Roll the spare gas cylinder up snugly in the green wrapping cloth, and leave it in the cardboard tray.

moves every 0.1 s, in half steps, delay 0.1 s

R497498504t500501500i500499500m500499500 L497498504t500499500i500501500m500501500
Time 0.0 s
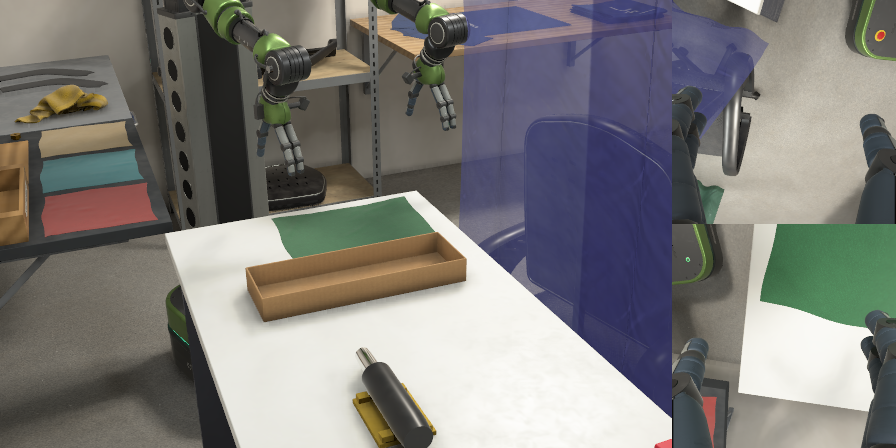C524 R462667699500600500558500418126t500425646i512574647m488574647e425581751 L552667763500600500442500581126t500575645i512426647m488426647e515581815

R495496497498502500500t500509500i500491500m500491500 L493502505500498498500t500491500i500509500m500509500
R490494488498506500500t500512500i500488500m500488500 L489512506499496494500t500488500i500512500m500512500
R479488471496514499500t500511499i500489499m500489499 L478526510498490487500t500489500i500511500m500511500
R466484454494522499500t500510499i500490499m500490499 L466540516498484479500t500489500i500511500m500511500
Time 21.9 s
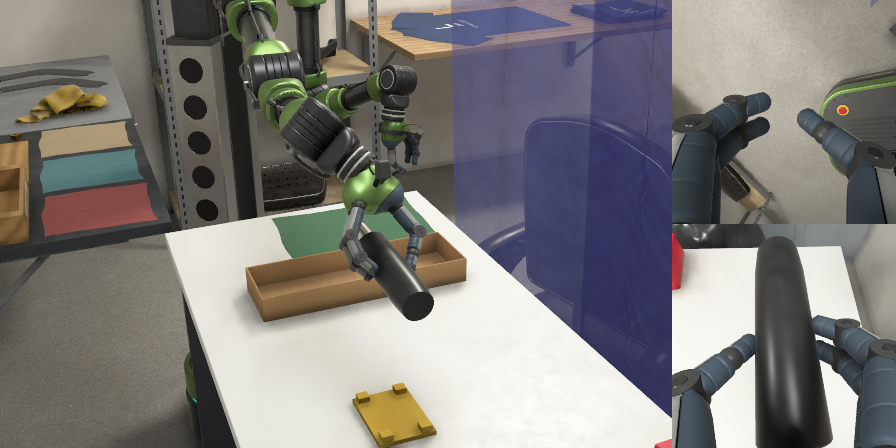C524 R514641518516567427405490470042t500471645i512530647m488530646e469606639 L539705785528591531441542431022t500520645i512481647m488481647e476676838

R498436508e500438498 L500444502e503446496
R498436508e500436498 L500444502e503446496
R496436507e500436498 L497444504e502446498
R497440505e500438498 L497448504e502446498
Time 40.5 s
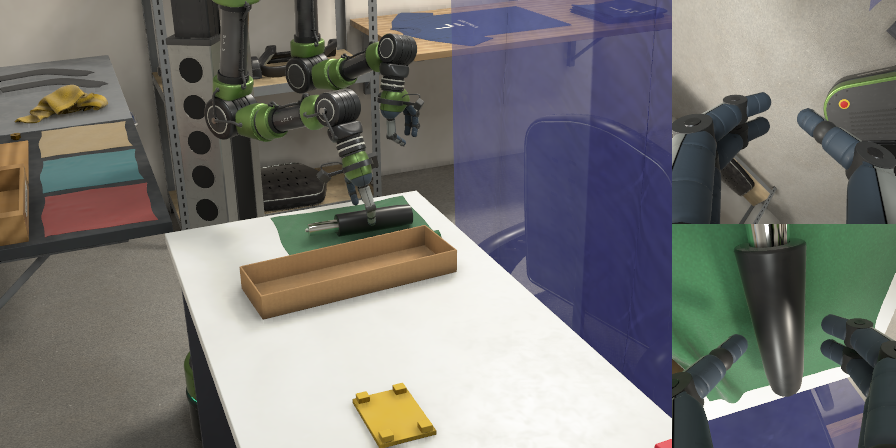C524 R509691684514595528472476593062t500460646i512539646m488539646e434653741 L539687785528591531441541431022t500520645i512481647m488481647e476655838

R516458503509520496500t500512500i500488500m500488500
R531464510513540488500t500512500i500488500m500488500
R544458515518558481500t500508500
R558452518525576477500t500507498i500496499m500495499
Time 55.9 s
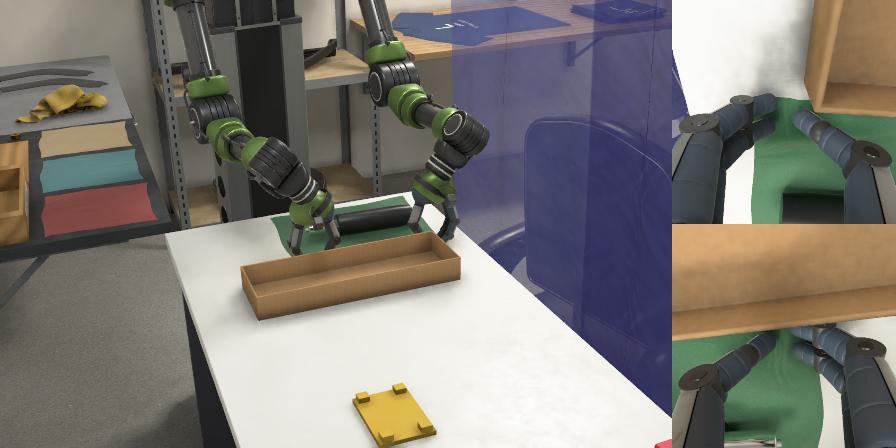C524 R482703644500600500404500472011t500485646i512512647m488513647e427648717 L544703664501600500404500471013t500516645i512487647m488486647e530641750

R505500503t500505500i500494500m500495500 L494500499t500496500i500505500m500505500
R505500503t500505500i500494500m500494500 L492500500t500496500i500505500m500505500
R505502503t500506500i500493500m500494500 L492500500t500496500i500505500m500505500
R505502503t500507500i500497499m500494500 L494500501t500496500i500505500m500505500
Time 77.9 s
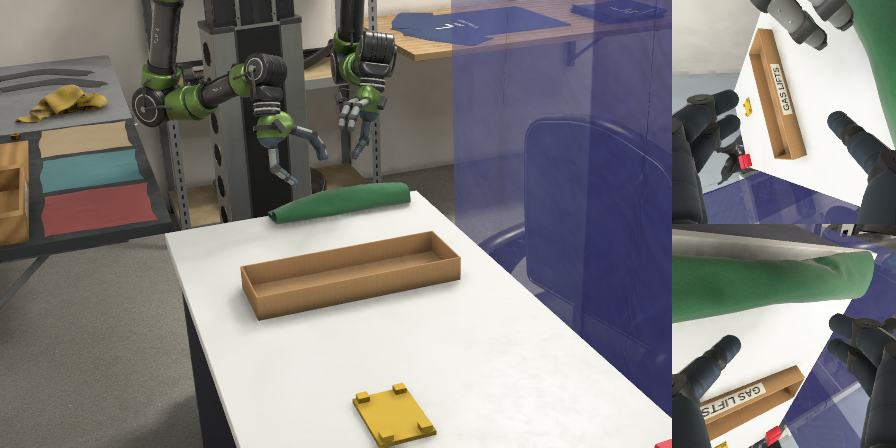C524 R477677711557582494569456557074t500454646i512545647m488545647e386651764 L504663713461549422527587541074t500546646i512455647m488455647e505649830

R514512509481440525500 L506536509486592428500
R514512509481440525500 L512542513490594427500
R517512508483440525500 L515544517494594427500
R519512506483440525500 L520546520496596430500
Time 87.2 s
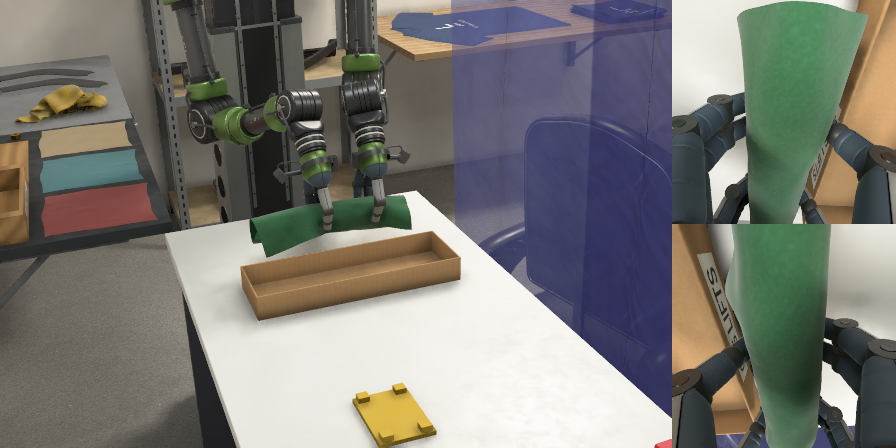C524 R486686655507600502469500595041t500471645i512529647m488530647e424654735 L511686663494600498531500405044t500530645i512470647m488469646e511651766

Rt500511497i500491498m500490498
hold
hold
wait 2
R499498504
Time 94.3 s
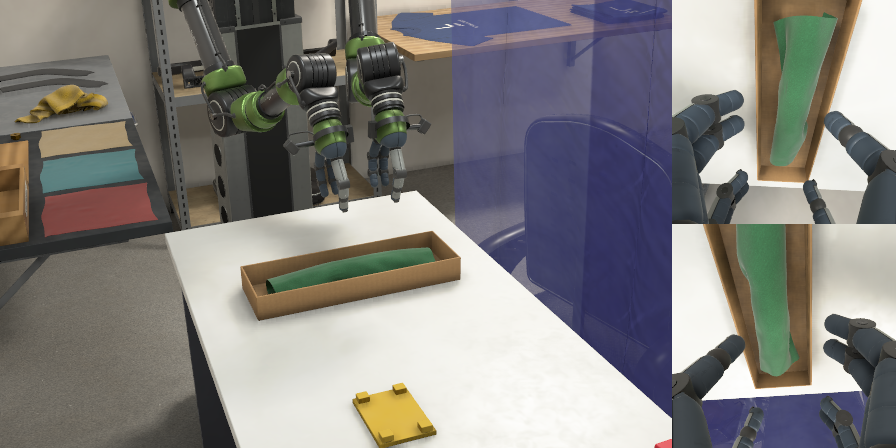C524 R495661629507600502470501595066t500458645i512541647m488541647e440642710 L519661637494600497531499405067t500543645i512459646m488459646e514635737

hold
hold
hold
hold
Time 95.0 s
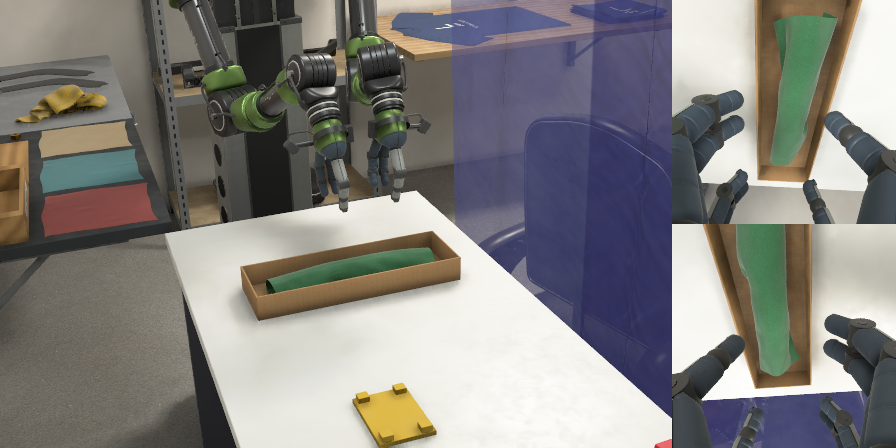C524 R495661629507600502470500595066t500458645i512541647m488541647e440641710 L519661637494600497531499405067t500543645i512459646m488459646e514635737

done
